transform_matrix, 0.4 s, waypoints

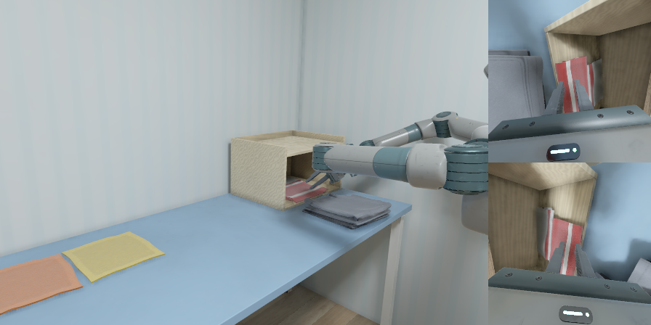R 870 -181 110, 72 14 -68, -67 -13 -73, 27. L 838 -11 112, 72 14 -68, 67 13 73, 26. Base. Camera -294 1139 563, 81 -55 -22, -56 -83 1
right matrix: 0.191 -0.669 0.718 0.870 -0.982 -0.129 0.140 -0.181 -0.001 -0.732 -0.681 0.110; gripper: 0.027
left matrix: -0.188 0.668 0.720 0.838 0.982 0.130 0.136 -0.011 -0.003 0.733 -0.681 0.112; gripper: 0.026
base: 0.000 0.000 0.000

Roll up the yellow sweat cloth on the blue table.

right matrix: 0.192 -0.659 0.727 0.862 -0.981 -0.127 0.143 -0.183 -0.002 -0.741 -0.671 0.233
left matrix: -0.188 0.658 0.729 0.829 0.982 0.128 0.138 -0.013 -0.003 0.742 -0.670 0.235
